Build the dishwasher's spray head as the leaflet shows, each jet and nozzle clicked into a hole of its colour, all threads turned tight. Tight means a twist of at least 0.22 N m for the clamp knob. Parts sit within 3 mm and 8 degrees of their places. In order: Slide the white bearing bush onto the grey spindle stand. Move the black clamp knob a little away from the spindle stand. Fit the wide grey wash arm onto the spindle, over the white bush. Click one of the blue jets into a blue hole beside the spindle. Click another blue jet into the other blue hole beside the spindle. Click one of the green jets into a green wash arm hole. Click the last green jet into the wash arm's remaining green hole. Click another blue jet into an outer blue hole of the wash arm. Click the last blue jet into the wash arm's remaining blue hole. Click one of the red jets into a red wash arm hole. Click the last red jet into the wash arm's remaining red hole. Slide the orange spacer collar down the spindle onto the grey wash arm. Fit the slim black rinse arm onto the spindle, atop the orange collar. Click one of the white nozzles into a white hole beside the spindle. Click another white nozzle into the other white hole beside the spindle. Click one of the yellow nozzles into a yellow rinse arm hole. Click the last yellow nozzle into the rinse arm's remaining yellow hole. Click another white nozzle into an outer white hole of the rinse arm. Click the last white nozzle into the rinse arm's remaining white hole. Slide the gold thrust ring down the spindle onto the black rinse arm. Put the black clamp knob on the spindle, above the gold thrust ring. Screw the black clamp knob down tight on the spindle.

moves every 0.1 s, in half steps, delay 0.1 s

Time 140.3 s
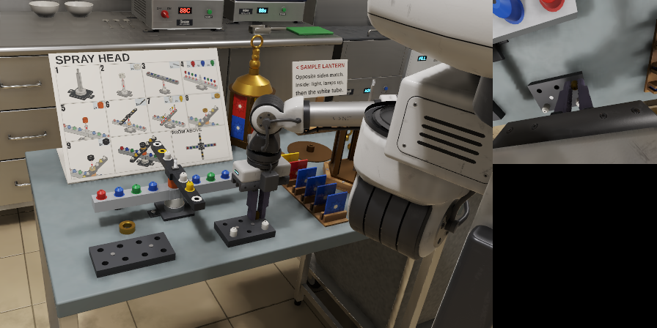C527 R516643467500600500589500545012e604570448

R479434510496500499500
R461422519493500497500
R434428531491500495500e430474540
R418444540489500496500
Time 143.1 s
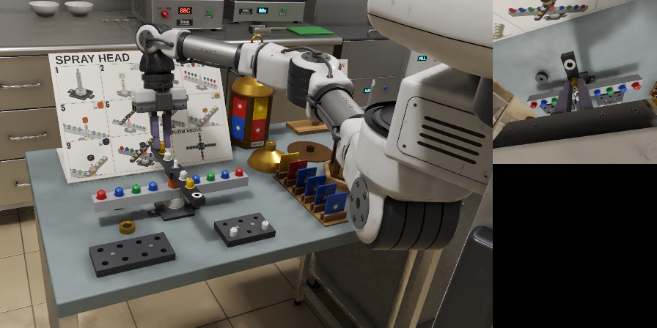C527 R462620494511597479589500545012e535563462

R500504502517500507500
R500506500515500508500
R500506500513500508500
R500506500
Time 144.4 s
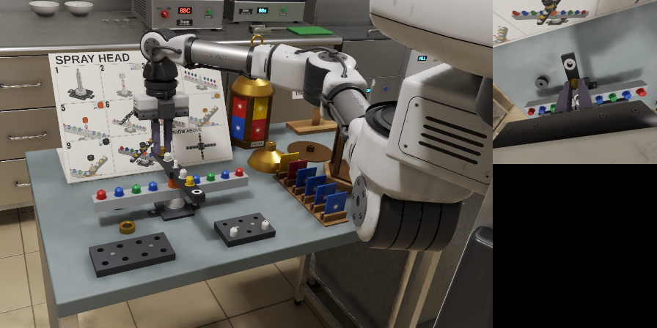C527 R462623493506599489589500546012e542563463

R500504502505500503500
R500496500509500505500
R500490500511500506500
R500488500513500506500
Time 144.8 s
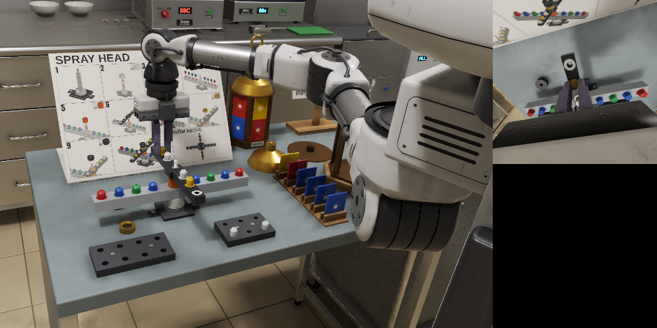C527 R462622493504600493589500546012e544562463

R500488500511500506500
R500490500507500505500
R500494500
hold
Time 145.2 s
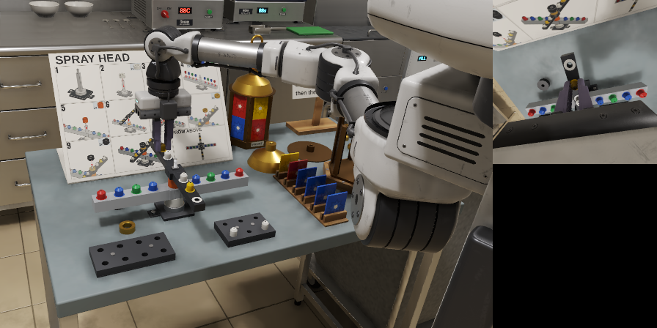C527 R462620493500600499589500546012e548560463

hold
R500502500
R500506500502500500512
hold
hold
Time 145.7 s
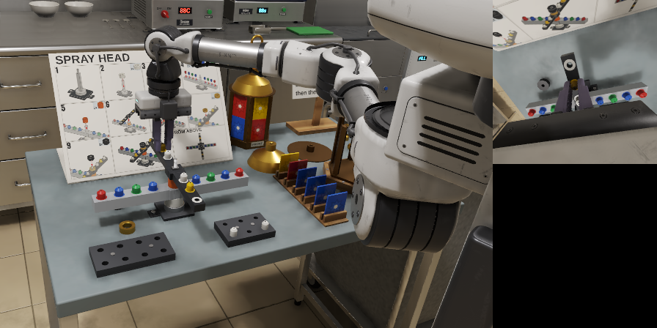C527 R462621493500600500589500546012e548560463

hold
hold
hold
R500496500
R500480500
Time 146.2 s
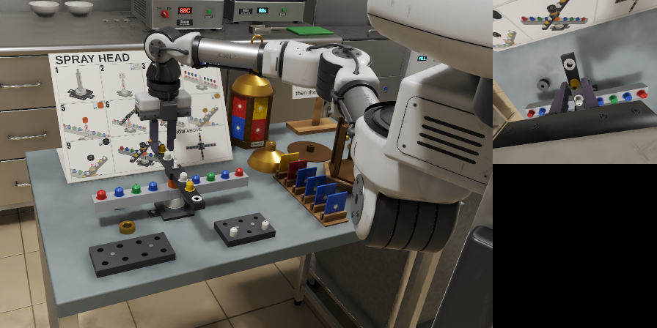C527 R462621493500600500589500546024e548560463

R505462495
R524452476
R549454453
R568470434e584484494
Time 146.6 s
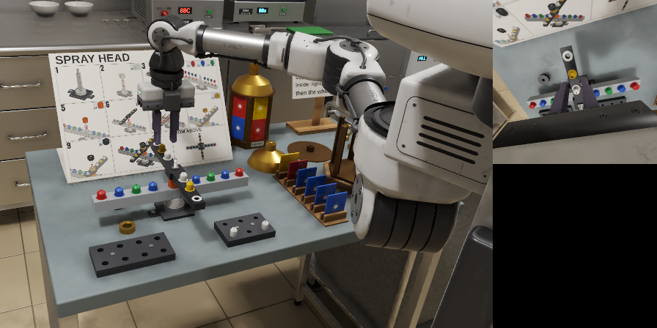C527 R465613490500600500589500546024e551557463

R578490422
R582508419
R582518419
R580526420
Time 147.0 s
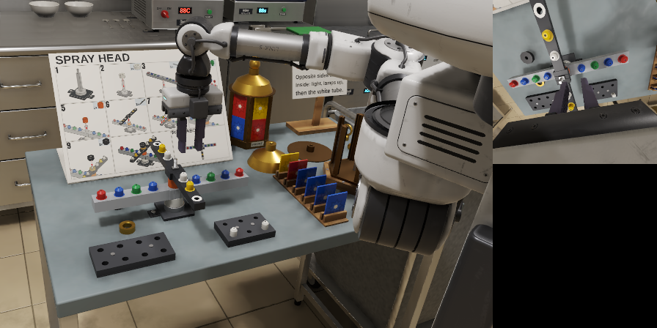C527 R481612475500600501589500546024e569554461

R578534420
R576544422
R573556427
R561572439
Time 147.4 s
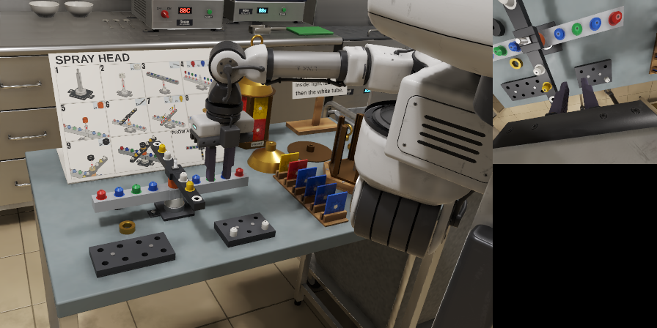C527 R498621458500600501589500546024e590556455

R549580451
R530572471
R512554488e506530499
R501530496e496520503
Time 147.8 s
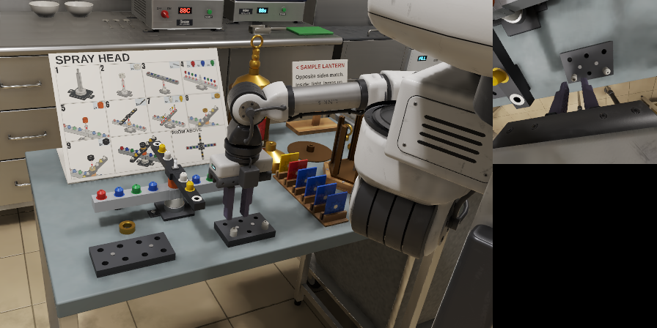C527 R505635451500600500589500546024e596563453

R500512498e500512502
hold
hold
R498520498
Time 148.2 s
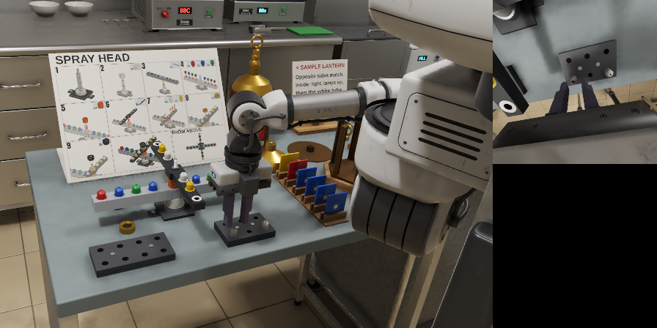C527 R505636451500600500589500546024e596564453

R495536497e492526503
R497536496
R500520500
R500504502
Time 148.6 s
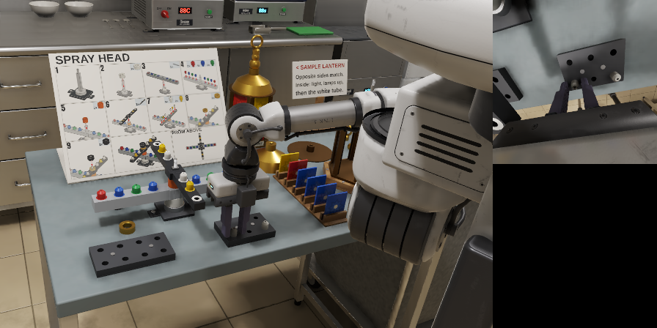C527 R505642450500600500589500546024e595568453

hold
hold
R500502500500500500475
hold
hold
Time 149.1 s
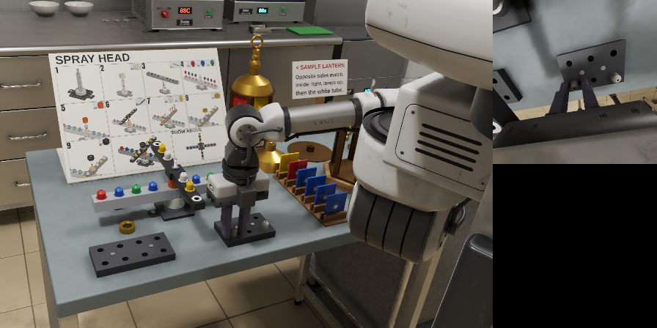C527 R505643450500600500589500546024e595568454

hold
hold
hold
R500488500
R500468500
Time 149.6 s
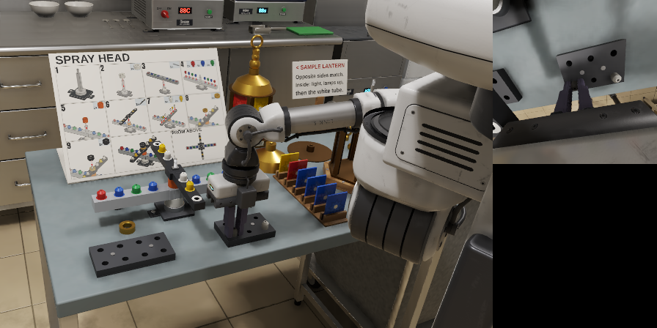C527 R505642450500600500589500546012e595568453

R496438499504500501500
R488410500511500504500
R471396497518500509500
R452398492522500510500
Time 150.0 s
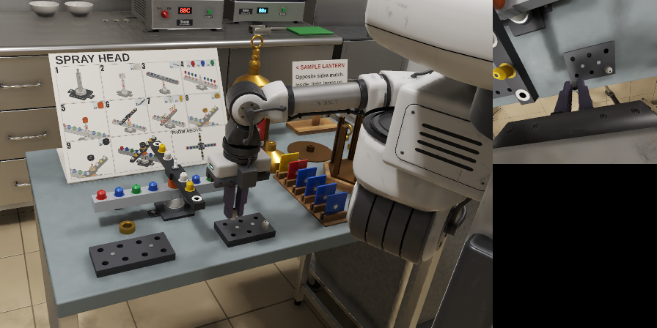C527 R502625450496600507589500546012e595559452

R435418485522500510500
R424444482520500509500
R434478483513500508500
R460514491507500505500e461506519
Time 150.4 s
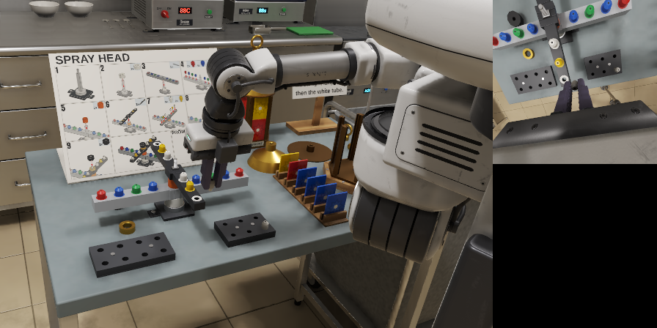C527 R490613447491598520589499546012e586551455

R485528496
hold
R500506500
R500500500
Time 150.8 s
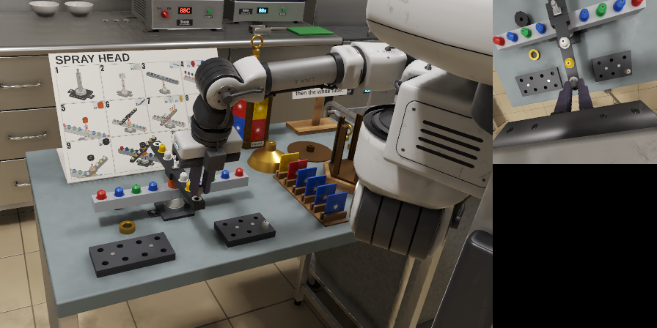C527 R486617446489597521589500546012e581552457

hold
R498502500
R496506501
R494512501
R496516501
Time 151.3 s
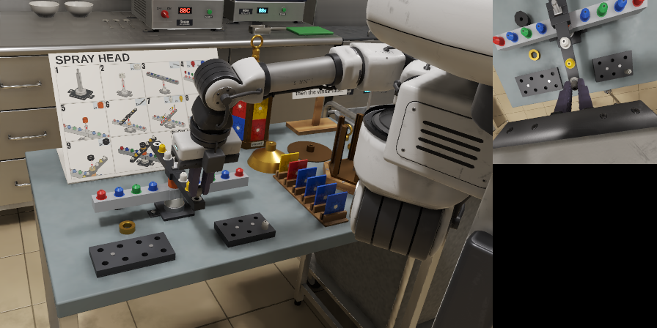C527 R486618446489597521589500546012e580552458

R500514500
R502510498
R501506496498500500500
R501504496496500499500
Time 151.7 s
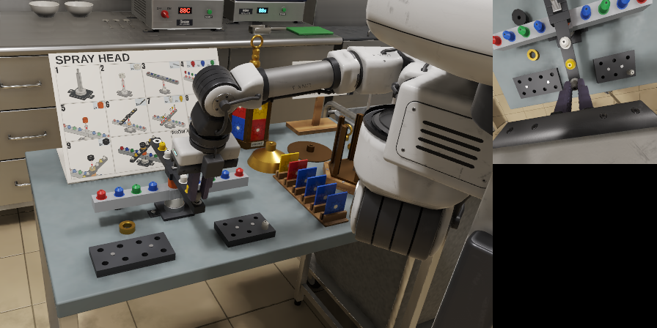C527 R486620446489597521589500546012e580553458

R502504498491500495500
R500504500485500492500
R500504500482500491500
R500506500485500492500
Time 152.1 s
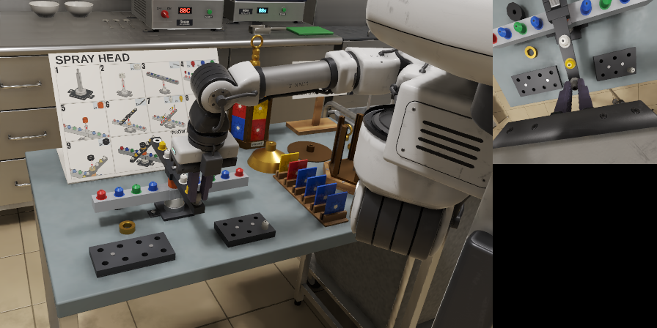C527 R486621446493599513589501546012e578555459

R500506500491500493500
R500504500495500497500
hold
hold
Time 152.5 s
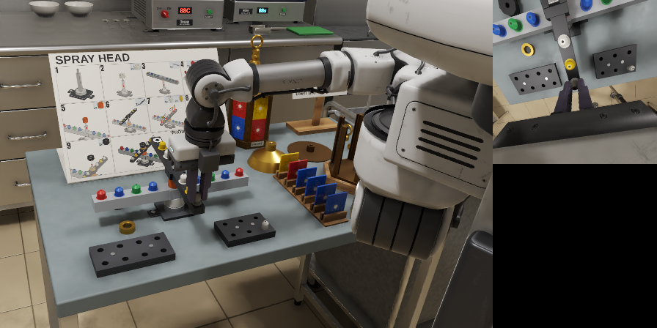C527 R486621446495600509589500546012e577555459

R500510500500500502500
R500520498504500501500
R500526498507500503500
R500528498
R502522498500500502500
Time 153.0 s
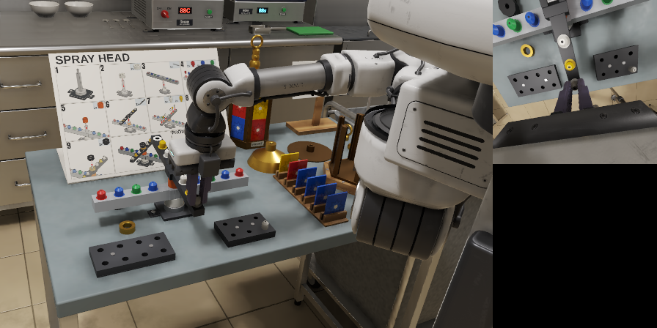C527 R486623446494599512589500546012e578556459

R502514498
R502502500493500497500
R502490500488500492500
R500484502484500490500
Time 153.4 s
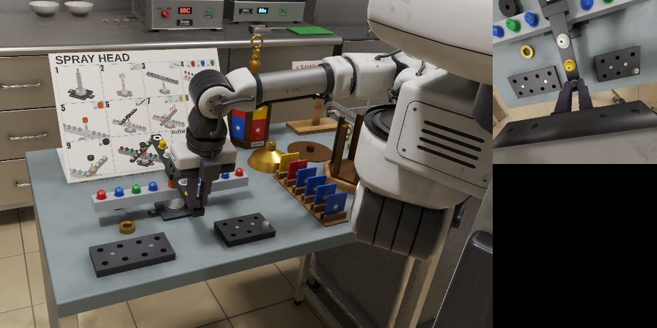C527 R486624446493599512589501546012e578556459

R500480502484498490500
R500482502487500494500
R500486500491500495500
R500492500
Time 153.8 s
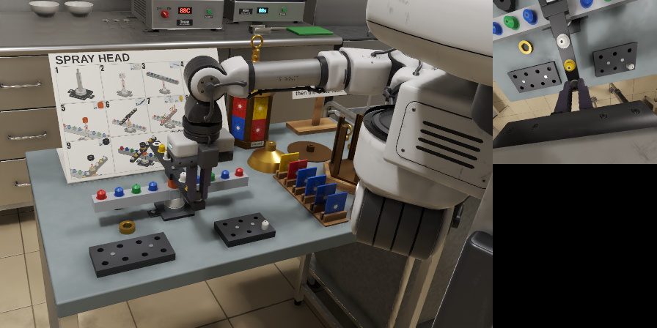C527 R486620447499600501589500546012e576556459

hold
hold
hold
R500504500
R500508500500500500512
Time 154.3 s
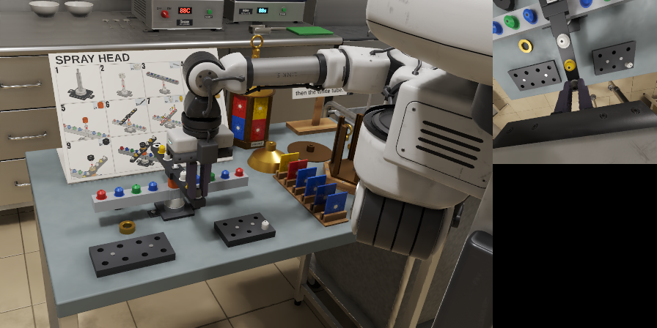C527 R486620447500600500589500546012e576556459

hold
hold
hold
hold
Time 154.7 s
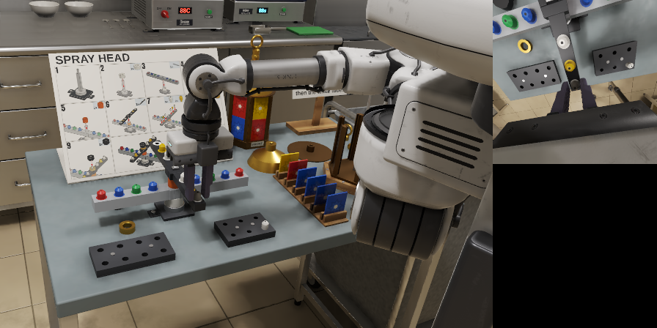C527 R486620447500600500589500546024e576556460

hold
R500498500
R500484500
R504464501
R522444509
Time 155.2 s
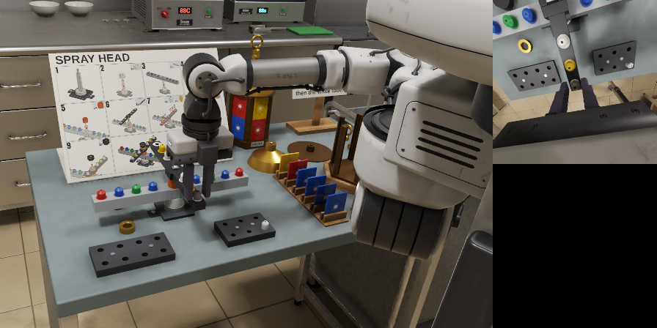C527 R486618447500600500589500546024e576555459

R545438515
R573458524
R590488529
R595520533
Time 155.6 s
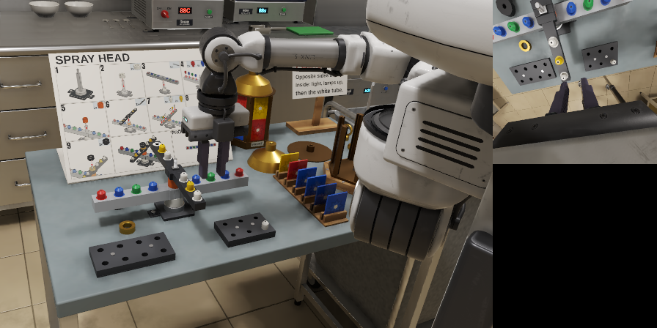C527 R497608450500600500589500546024e590552453

R590540529500498500500
R580560527
R569574523
R550586518e543550477
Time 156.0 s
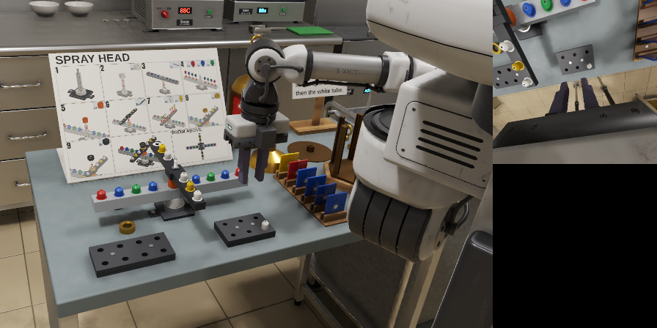C527 R514618456500600500589501546024e606559445

R535588512e528550485
R517574505e515540493
R507552503
R500526500502500500500
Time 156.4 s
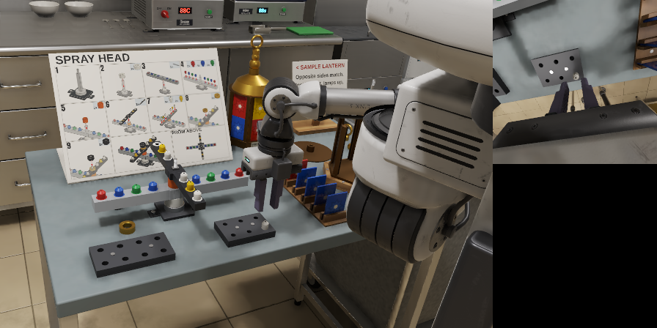C527 R521634459500600499588500547024e610568443

R500508500
hold
hold
R500520500
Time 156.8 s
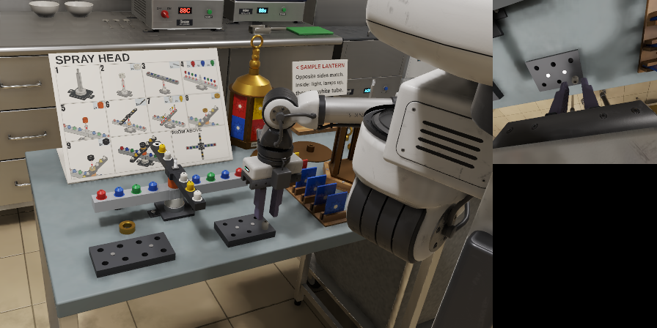C527 R521636459500600500588500547024e610568443

R502536500
R502534498
R500520500
hold
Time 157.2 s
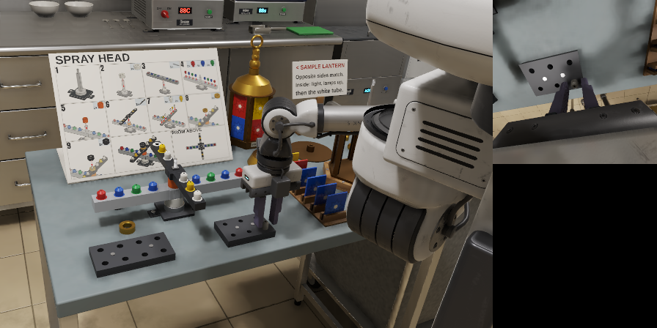C527 R521641458500600500588500547024e610571443

hold
hold
R500500500500500500475
hold
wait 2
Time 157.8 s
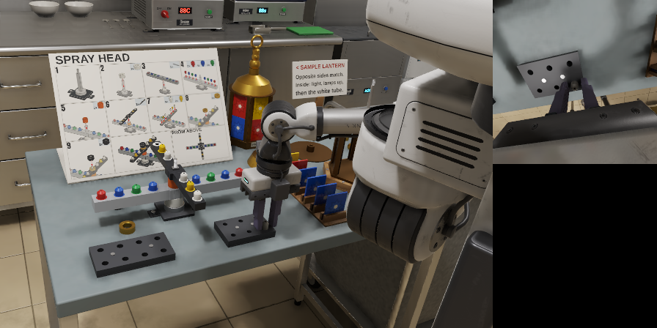C527 R521642459500600500588500547022e610571443

hold
hold
R500490500
R500472498
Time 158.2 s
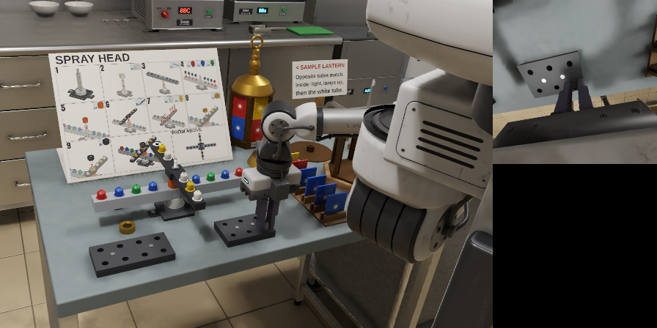C527 R521642459500600500588500547012e610571443

R492450503
R480428514498500498500
R462422527493500497500
R442430540491500495500
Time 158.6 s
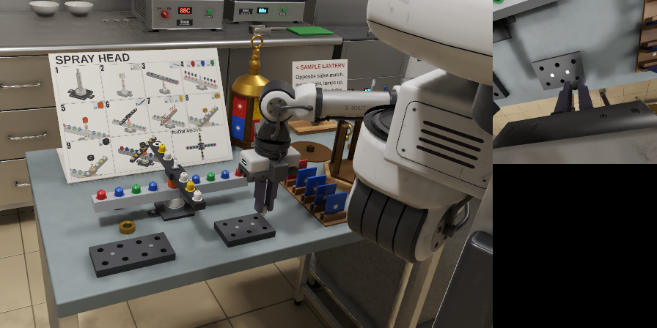C527 R518631460501600499589500547012e608566444

R427444549491500495500
R420454554493500495500
R418462556493500495500e408490544
R416468557491500497500
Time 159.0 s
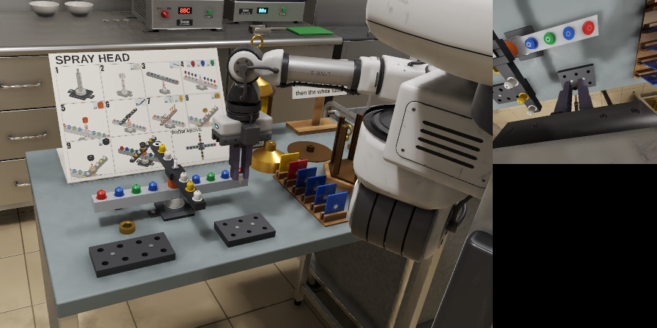C527 R501618472505600492589500546012e588560456

R416474557491500495500
R414478557491500495500
R413480559491500495500
R413484559491500497500
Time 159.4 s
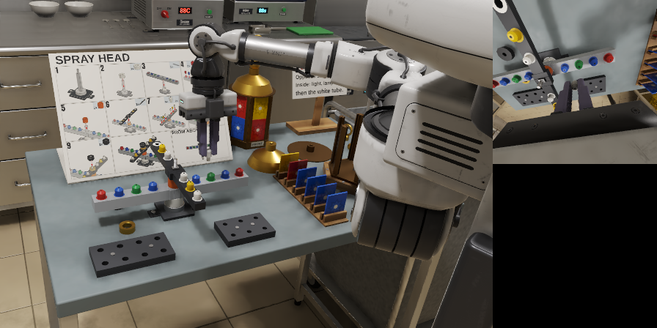C527 R486614482507599486589500546012e571559461

R413488559493500497500
R413492559495500497500
R415500559495498497500
R417510559495498497500
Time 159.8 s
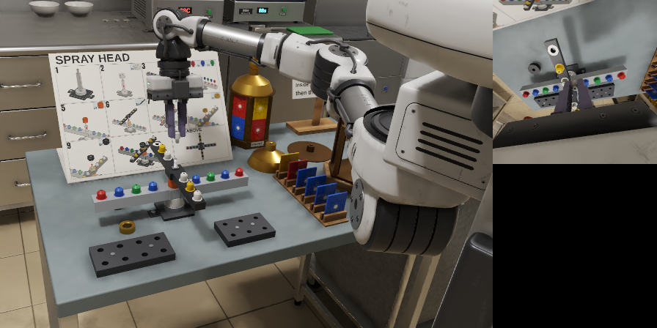C527 R466611495510597479588501547012e539560462

R435520547
R462530529
R488528514
R499518506
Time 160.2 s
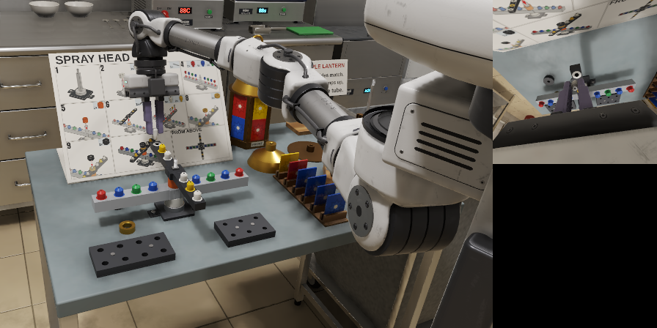C527 R457616501512597478588500547012e521563458

hold
hold
hold
R504504501
R508510501
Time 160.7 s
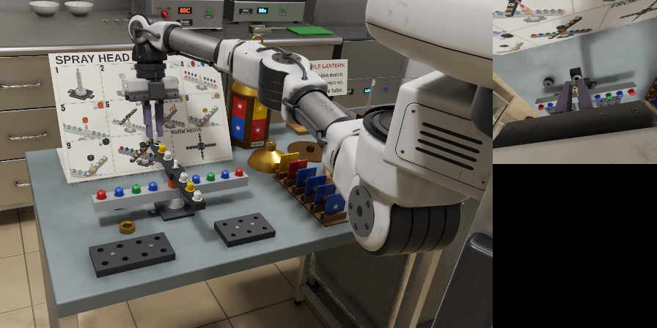C527 R457616502511597479588500547012e522564458

R508516501
R504518501
R500514502
R497508505
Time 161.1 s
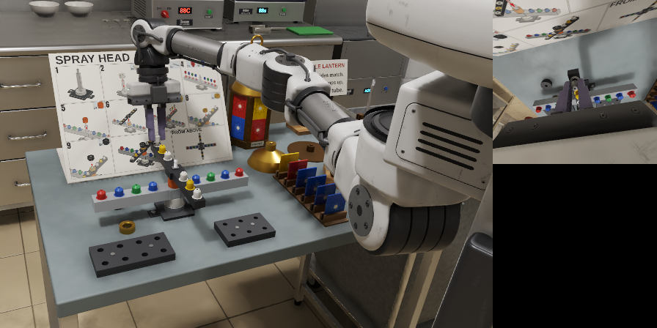C527 R458619502511597479588500547012e523565459

R497506505504502501500
R499506504509502505500
R500504502513500508500
R500504500515500508500
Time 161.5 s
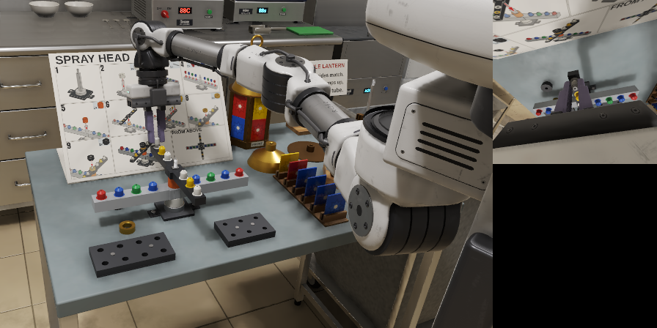C527 R458620502510598482589500546012e527565460

R500506500515500508500
R502506498511500506500
R502506500507500505500
R500504500
